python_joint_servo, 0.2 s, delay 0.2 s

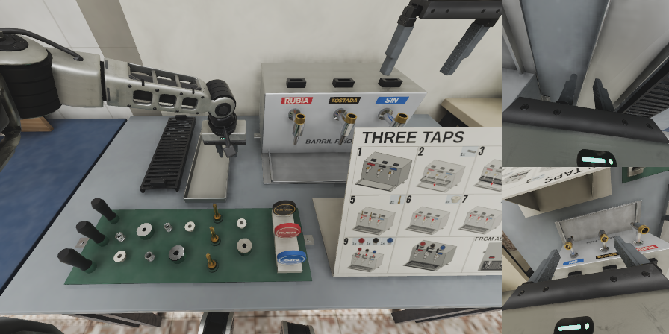R joints 125 31 -115 65 119 -98 21, 528 -233 1068, 0 0 -100, -15 99 0, 101. L joints 96 27 -115 84 83 -62 70, 545 141 794, 24 4 -97, -16 99 0, 31. Torso joints 331. Base. Head 8 47. Camera 119 11 1204, 67 10 -73, 14 -99 0
right.servo_j([2.176, 0.539, -2.002, 1.138, 2.071, -1.703, 0.368])
right.gripper.move(0.101)
left.servo_j([1.668, 0.466, -2.015, 1.468, 1.454, -1.085, 1.225])
left.gripper.move(0.031)
torso.move(0.331)
base.move(0.000, 0.000, 0.000)
head.move(0.141, 0.821)

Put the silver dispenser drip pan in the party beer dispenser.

right.servo_j([2.176, 0.539, -2.002, 1.139, 2.072, -1.702, 0.369])
left.servo_j([1.621, 0.454, -2.024, 1.442, 1.419, -1.051, 1.235])
